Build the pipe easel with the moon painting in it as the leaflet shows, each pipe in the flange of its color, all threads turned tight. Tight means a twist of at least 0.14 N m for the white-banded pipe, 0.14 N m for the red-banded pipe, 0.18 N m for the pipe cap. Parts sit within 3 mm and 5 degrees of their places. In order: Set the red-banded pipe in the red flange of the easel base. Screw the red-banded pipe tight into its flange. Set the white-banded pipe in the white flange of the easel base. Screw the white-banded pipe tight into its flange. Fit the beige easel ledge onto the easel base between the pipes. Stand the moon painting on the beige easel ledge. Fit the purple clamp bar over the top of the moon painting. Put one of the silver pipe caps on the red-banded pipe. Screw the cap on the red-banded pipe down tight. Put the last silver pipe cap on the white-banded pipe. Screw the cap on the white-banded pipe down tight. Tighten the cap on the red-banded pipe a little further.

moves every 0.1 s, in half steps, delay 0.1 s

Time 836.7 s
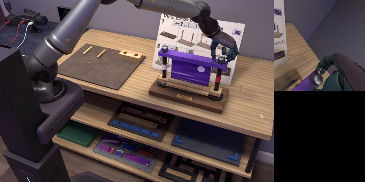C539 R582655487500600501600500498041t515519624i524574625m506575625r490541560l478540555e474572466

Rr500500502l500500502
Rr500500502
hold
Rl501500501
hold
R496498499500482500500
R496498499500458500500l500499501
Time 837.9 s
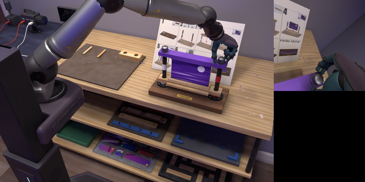C539 R582656487499600500592501540040t515519624i524574625m506574625r490540566l478539560e478573451

R499494497503420499500
R499494497503420499500
R499496497503420499500
R499498497503420499500
R497498497503420499500
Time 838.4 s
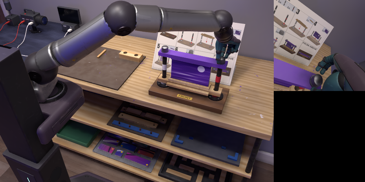C539 R582655488500600500557500582040t515519624i524574625m506574625r490540566l478539560e486585436

R497500497502436501500
hold
R496500499500482500500
hold
hold
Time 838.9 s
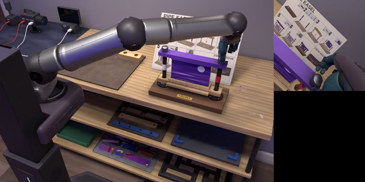C539 R583655487500600501527499596040t515519624i524574625m506574625r490540566l478539560e493598437

hold
R496498499t500508500i500493500m500492500
Rt500511500i500490500m500489500
Rt500511500i500489500m500488500
Rt500501500i500492500m500496500
Rt501508497i499500499m500498498r500500499l501501499
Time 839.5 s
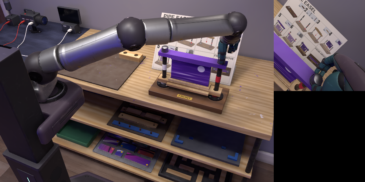C539 R582655487500600501527499596024t515526625i524565625m506565626r490540566l478539560e493598437

Rt502520493i498495497m500493495r500500497l501500497
Rt503525491i498494497m499491495
Rt502519494m499492497r500500497l501500497
Rt502521494i499492498m499490497r500500497l501501497
Rt502523492i499490497m500488495
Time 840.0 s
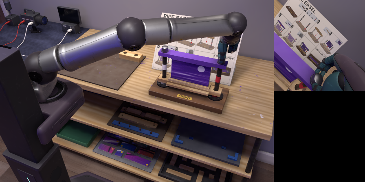C539 R582655487500600500527500596022t516528623i523565624m505565624r490540562l479539556e493598437

Rt502526491i499489497r500500497l500500498
Rr500501497l500500498
Rt502528489i498487496m500485494l500500498
Rr500501498l500501498
Rr500501498
R497498501500510500500
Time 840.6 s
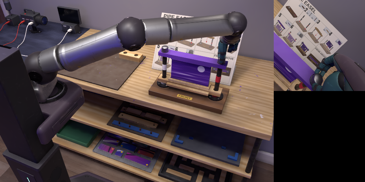C539 R582655487500600500527500596021t515529623i524564624m506565625r490541558l479540553e493598437

R497498501500524500500
R497498501500536500500r499501499l500501499
R498498499500542500500
R498498499501544498500
R500498500501544498500t506529490i498490497r500501499
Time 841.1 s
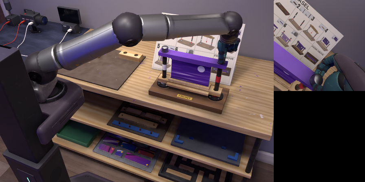C539 R582655487500600500541500591021t512528623i524563624m507565625r490542556l478541551e490592435

R501498498501546498500
R501498498501546498500t510529489
R498498499500540500500
R498498499500530500500
R499498497500522500500t513529489
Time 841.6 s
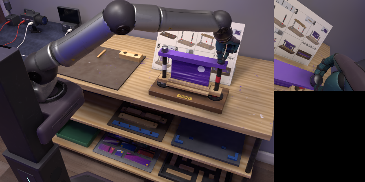C539 R582655487500600500566500575020t509528623i524562624m507565625r490543556l478542551e485583436

R498498499500496500500
Rt515530489m498484493
hold
Rt515530489i498490497
hold
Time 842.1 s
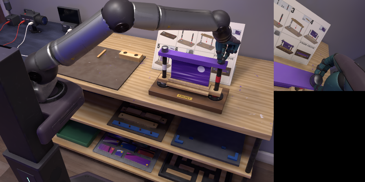C539 R582655487500600501567500574020t509528623i524563624m506564625r490543556l478542551e485583437

R496498499500502500500t512523493i498492498m500489496
Rt504508498i499497499m500496499
Rt499499500i500501500m500501500
Rt499497500i500503500m500503500
Rt500495500i500505500m500505500
Rt504491500i500511500m501510500r500500503l500499504
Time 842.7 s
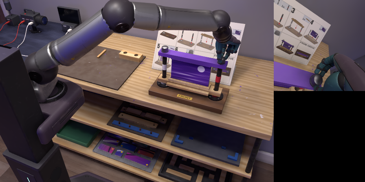C539 R582655487500600501567500574025t509526624i524565625m505567625r490543556l478542551e485582436

R498498499t505492500i500509500r500499503l500499503
Rt504496500i500505500m501504500r500498507l501498506
Rr500499504l500500503
Rt501501501l500500503
Rt501501501i499500501r500500502l500500502
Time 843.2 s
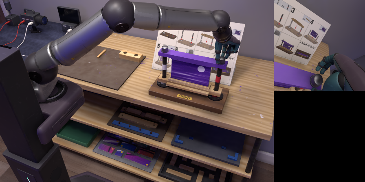C539 R582655487500600500567500574041t514518624i524574625m507574625r490541562l478540557e485583437

hold
Rr500500502
Rr500500502l501500501
hold
R496488499t501491500i500508500m500509501
R496470499r500499501l500499501
R494446494500506500500m500507500
R490424484500518500500
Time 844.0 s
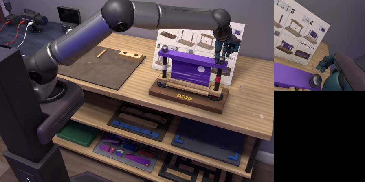C539 R582653487500600501568500574054t515512625i523581626m507582626r490540566l479539559e485582437

R484414472500532500500
R477418459498546499500
R476432457499550497500
R477448459499546497500
R483464469500534500500
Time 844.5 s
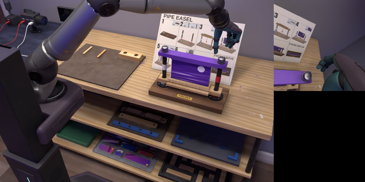C539 R579638481500600500584500555057t515510625i523582626m507583625r490540566l478539560e476571439

R490478480500520500500
hold
R497496497
hold
hold
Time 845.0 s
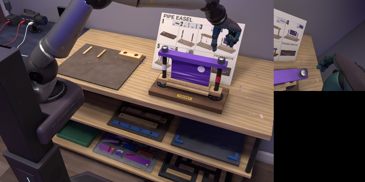C539 R578635478500600500589500545057t515510625i523582626m507583625r490540566l478539560e471566441

hold
hold
hold
hold
hold
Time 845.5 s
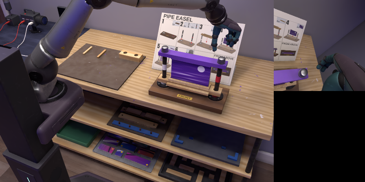C539 R578635478500600500589500545057t515510625i523582626m507583625r490540566l478539560e471566441

done
